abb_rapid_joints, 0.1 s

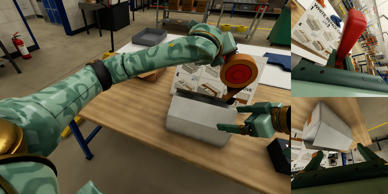R joints 83 29 -81 92 103 -53 -5, 556 17 212, 23 71 -67, -96 26 -5, 108. L joints 80 32 -61 104 50 -91 -53, 662 138 365, 92 -6 -40, 22 -75 62, 22. Torso joints 330. Base. Head 38 41. Camera 136 52 574, 59 46 -66, 61 -79 0
T_ROB_R: MoveAbsJ [83.2,29.3,-80.8,91.7,103.1,-52.8,-5.3], vmax, fine, tool0;
T_ROB_R: g_MoveTo 108.0;
T_ROB_L: MoveAbsJ [80.4,31.8,-60.8,103.7,49.8,-90.5,-53.1], vmax, fine, tool0;
T_ROB_L: g_MoveTo 21.9;
Set_torso [330.1];
Set_base [0.0,0.0,0.0];
Set_head [37.9,41.0];

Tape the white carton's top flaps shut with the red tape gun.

T_ROB_R: MoveAbsJ [80.1,22.0,-81.6,89.7,83.2,-42.3,9.3], vmax, fine, tool0;
T_ROB_L: MoveAbsJ [83.4,21.4,-63.8,95.2,48.7,-94.8,-52.8], vmax, fine, tool0;
T_ROB_L: g_MoveTo 0.0;
Set_base [0.0,-0.1,0.0];
